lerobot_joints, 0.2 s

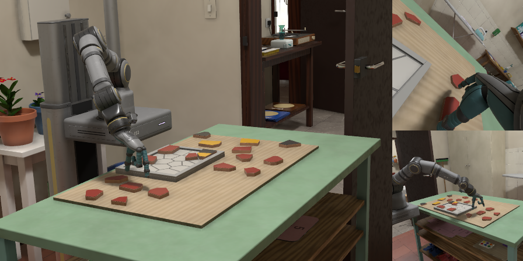R joints 72 54 29 74 0 26 -42, 460 -425 55, 0 -2 -100, 95 -31 1, 56, tips 13 -7 104, 13 85 105, 5 37 62. Torso joints 526. Base. Camera 1456 -1722 552, -51 83 -23, 86 52 -4
{"j1.pos": 72.2, "j2.pos": 53.9, "j3.pos": 29.5, "j4.pos": 74.1, "j5.pos": 0.0, "j6.pos": 25.9, "j7.pos": -42.4, "grip.pos": 69, "thumb_x.pos": 12.5, "thumb_y.pos": -7.2, "thumb_z.pos": 104.1, "index_x.pos": 12.7, "index_y.pos": 85.4, "index_z.pos": 104.7, "middle_x.pos": 5.4, "middle_y.pos": 36.7, "middle_z.pos": 61.9, "t1.pos": 525.7, "forward.pos": 0.0, "left.pos": 0.0, "turn_left.pos": 0.0}

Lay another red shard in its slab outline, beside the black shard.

{"j1.pos": 74.6, "j2.pos": 62.4, "j3.pos": 33.2, "j4.pos": 64.1, "j5.pos": -0.8, "j6.pos": 31.5, "j7.pos": -50.4, "grip.pos": 69, "thumb_x.pos": 12.7, "thumb_y.pos": -7.0, "thumb_z.pos": 103.7, "index_x.pos": 12.8, "index_y.pos": 84.7, "index_z.pos": 105.1, "middle_x.pos": 5.4, "middle_y.pos": 36.3, "middle_z.pos": 61.2, "t1.pos": 525.8, "forward.pos": -0.1, "left.pos": -0.1, "turn_left.pos": 0.0}
